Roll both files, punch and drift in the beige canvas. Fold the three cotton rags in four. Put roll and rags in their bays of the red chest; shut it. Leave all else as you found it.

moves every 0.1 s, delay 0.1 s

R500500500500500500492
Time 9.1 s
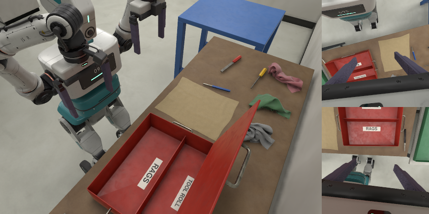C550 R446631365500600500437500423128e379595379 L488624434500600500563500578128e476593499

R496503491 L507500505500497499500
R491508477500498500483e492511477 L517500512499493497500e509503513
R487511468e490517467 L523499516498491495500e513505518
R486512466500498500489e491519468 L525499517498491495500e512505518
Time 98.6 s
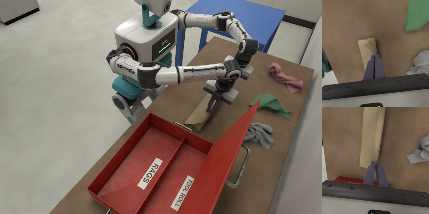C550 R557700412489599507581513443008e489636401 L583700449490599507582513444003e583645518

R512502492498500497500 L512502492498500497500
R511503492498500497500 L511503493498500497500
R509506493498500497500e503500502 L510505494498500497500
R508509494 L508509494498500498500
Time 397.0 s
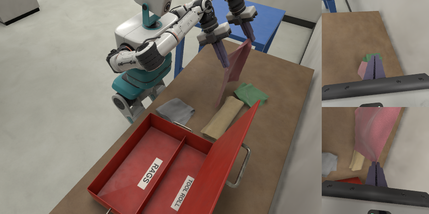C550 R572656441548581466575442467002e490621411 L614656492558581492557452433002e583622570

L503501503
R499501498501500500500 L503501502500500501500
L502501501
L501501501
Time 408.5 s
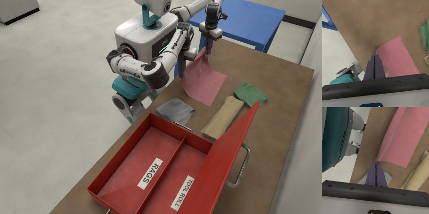C550 R527698471503600498593496463002e494637404 L569698523508599506560500420002e585639591

R506502496501501501500 L503500498501502500500
R513503492502503503500 L505501496502505500500
R518504489502503503500 L507501495502506499500
R519504488501503502500 L508501494501506499500
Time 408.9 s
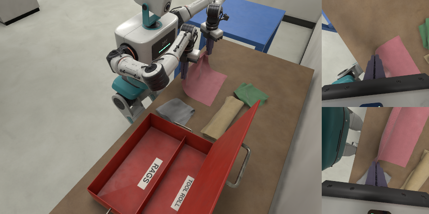C550 R531699469501600500592499460002e494639404 L571698522509599507556501417002e585639590

R520504488501503502500e501504499 L509500494501506499500
R520504488502503502500 L509501493502507499500
R518504490502503503500 L511502493503508499500
R516503491502502503500 L512502492503510499500
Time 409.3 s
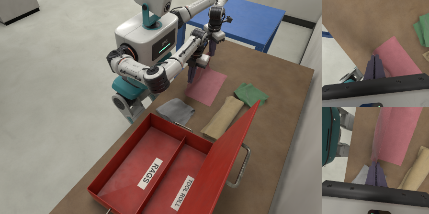C550 R539701463497600502590504456002e495641403 L575698519511599509547503412002e587639586

R515503492502502503500 L513504492503511499500
R515503491502503504500 L515505492503510498500
R515504491502503504500 L516506492502510498500e502499492
R514505492502502504500 L515507492502511498500
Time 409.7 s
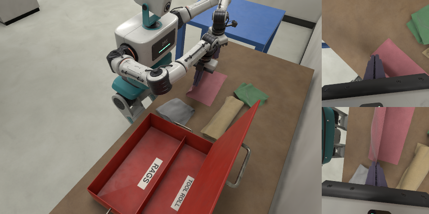C550 R546702460491599506588511453002e498645404 L581700516514598512533506406002e589639581

R514507492502502504500 L515508492503511498500
R515509491502502504500 L515511492504510498500
R515512491502501504500 L515513492504510498500
R514514492502501504500 L514514493504511498500
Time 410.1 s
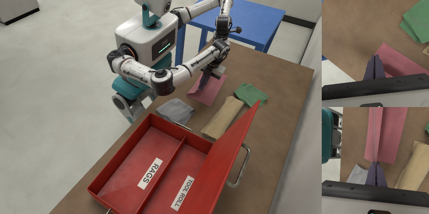C550 R553706456484598510586518452002e502648406 L588705512518597514518511402002e590639577

R513515492502502504500 L513516493504510498500
R512516493502502504500 L512517493504510498500
R511518493502501504500 L512519494503509499500
R510519493502501503500e509510507 L511520495503508499500
